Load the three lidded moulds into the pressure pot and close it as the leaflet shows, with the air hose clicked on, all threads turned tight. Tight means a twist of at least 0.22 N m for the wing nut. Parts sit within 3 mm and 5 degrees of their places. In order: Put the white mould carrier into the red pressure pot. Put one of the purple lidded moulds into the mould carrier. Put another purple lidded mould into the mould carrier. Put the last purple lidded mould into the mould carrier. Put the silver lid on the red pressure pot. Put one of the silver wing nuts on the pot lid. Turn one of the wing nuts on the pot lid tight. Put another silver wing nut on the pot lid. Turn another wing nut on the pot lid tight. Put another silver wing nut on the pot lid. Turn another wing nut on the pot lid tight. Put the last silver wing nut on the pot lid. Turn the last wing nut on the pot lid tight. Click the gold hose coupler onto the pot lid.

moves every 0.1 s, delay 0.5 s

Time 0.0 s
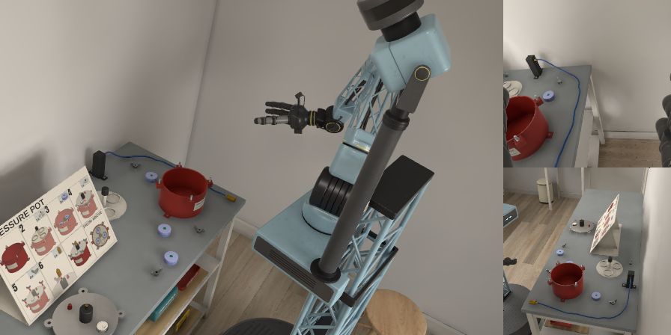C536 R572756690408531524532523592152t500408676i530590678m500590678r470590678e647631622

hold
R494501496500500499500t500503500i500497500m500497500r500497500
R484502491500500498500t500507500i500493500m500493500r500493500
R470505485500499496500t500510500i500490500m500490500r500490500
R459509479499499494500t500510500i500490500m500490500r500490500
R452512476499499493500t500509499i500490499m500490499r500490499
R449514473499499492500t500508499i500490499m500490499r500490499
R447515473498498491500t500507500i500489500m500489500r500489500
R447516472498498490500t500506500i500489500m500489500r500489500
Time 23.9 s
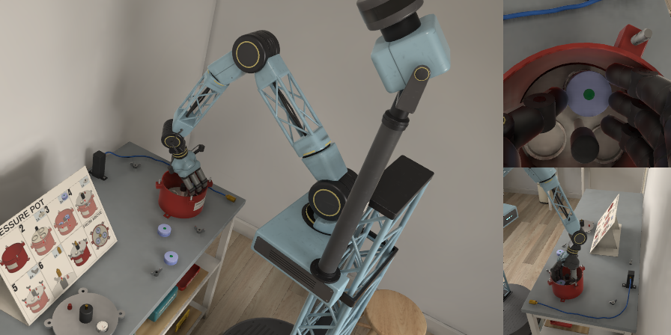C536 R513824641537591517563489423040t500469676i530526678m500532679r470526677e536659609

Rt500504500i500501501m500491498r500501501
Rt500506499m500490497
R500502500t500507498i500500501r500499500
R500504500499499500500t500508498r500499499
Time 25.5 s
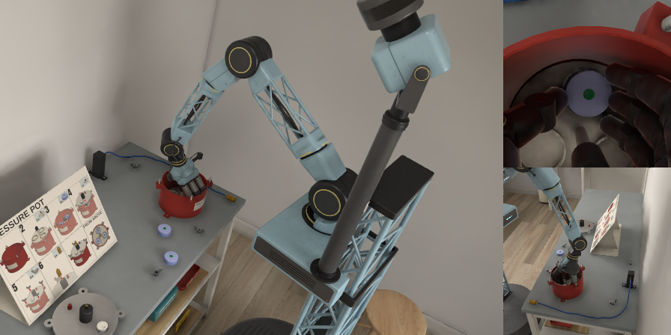C536 R513830641537592517563488424040t500468676i530526678m500532678r470526677e534663611

R500500500i500501500r500501500
Rt500499500i500502500
R500499500t500499500m500501500r500502500
Rt500497500i500504500m500503500r500503500
Ri500504500r500503500
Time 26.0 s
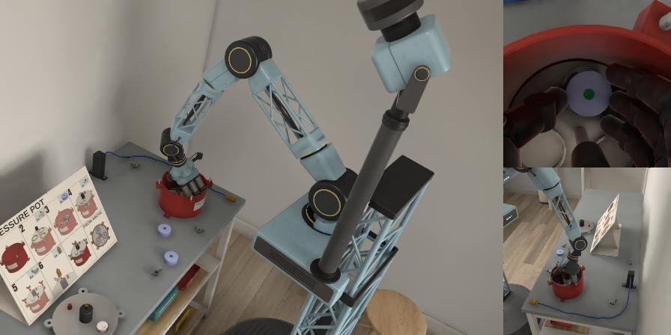C536 R513830641538591516563488423042t500468677i530526678m500533679r470526678e534663611

Ri500504500m500501500
Rm500499500
Ri500504501m500498500
Rm500498500
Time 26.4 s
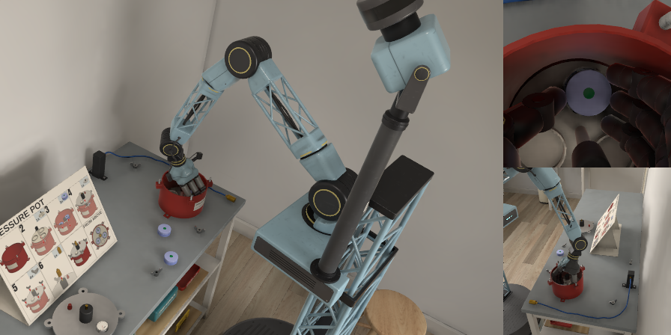C536 R513830641538591516563488423045t500466677i530527678m500534679r470528678e534663611

R501498499i500505501
R500490498
R498480498
R498470499i500504500
R499464499t500499500r500501500
R500457500500499500500t500496500i500506500m500503500r500506500
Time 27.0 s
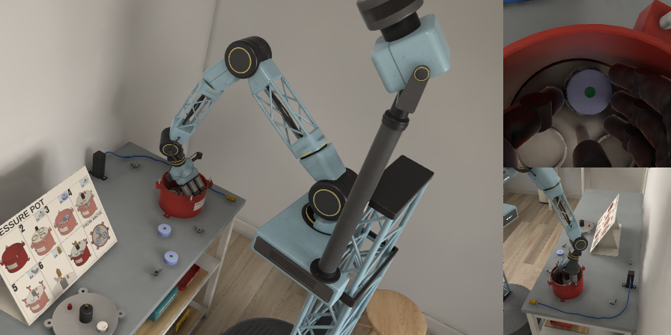C536 R513830641538591516563488423047t500464677i530529678m500534679r470530678e534663611

R500453498500497500500t500495499i500506500m500505499r500508500
R497456489500489501500
R494463478500479501500
R493472470499475501500m500501500r500502500e516472470
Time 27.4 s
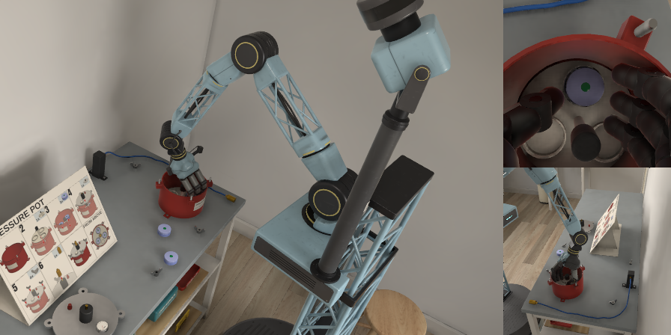C536 R512818640537591517563488423047t500464677i530533678m500534679r470530678e540654609

R493480467499474502500
R494487467499474501500
R495490468499474501500
R495494468498474501500
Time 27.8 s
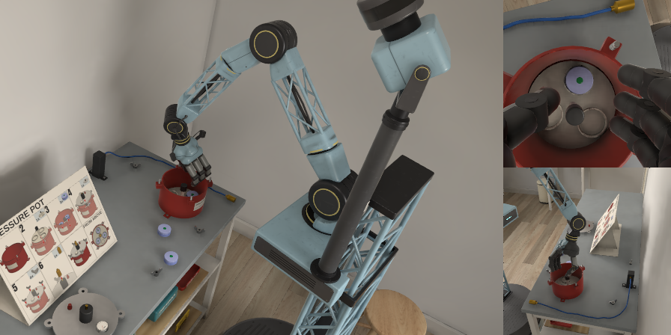C536 R511800635532592523575489435055t500460676i530538678m500538678r470537678e551640601

R496497468498474501500
R495501469498474501500
R495504470498474501500
R495506471498474501500
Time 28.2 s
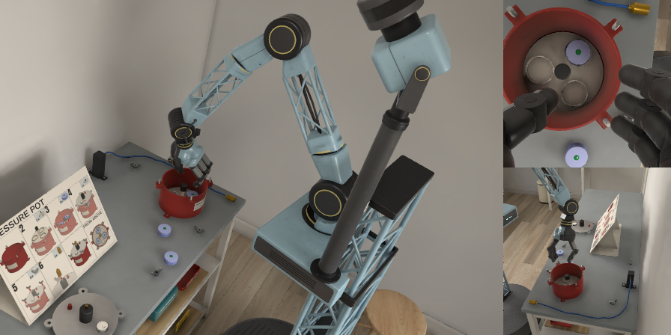C536 R508793621519593532595490470056t500459676i530539678m500539678r470538678e557631590

R494509471498474501500
R493514473498474501500
R492518475497474501500
R491522479497474500500
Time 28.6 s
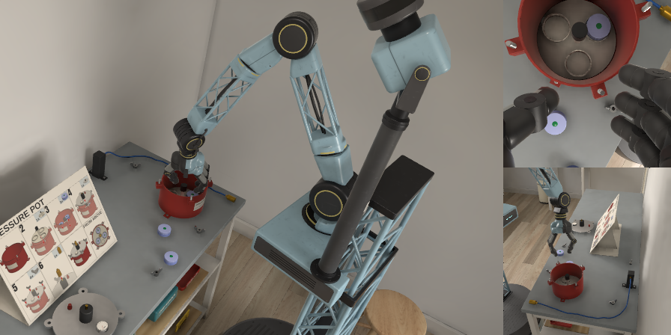C536 R506793608505594534599491509056t500459676i530539678m500539678r470538678e560627584

R490525484498475500500
R489528489498476500500e475515494
R490529493498477500500e475518502
R492532496498478500500e479524525
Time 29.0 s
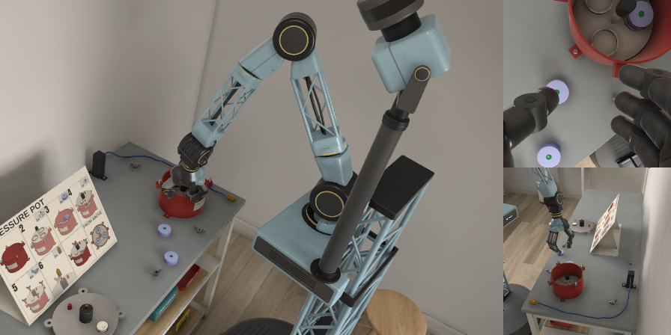C536 R503799595491595530588493548056t500459676i530539678m500539678r470538678e557628581

R494535500498480500500e482529540
R495533501498483500500e485529539
R496526500499486500500
R498517501499491501500
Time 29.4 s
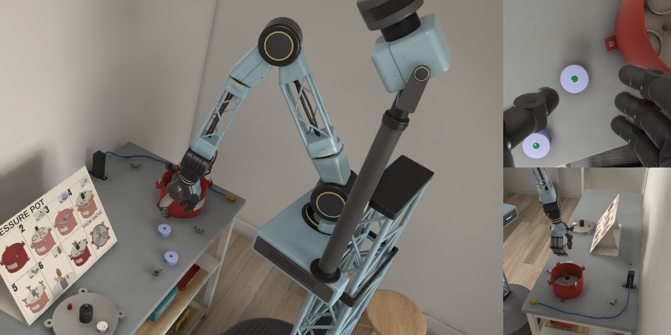C536 R499811589482596523564494577056t500459676i530539678m500539678r470538678e547635580

hold
R501501501
hold
hold
